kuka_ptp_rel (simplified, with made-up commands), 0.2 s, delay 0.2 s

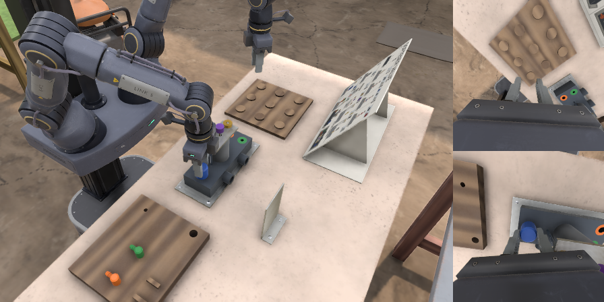R joints -19 39 0 84 -21 66 14, 511 -92 86, 0 0 -100, -26 97 0, 34. L joints -6 16 -7 88 -19 76 -131, 459 286 176, 0 0 -100, 72 -70 0, 31. Torso joints 436. Base. Camera 890 -570 806, -36 57 -73, 84 54 1

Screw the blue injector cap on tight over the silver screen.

R: PTP_REL {A1 -3.17, A2 0.29, A3 -5.03, A4 0.02, A5 3.46, A6 -0.62, A7 19.59}
R: GRIP(22.0)
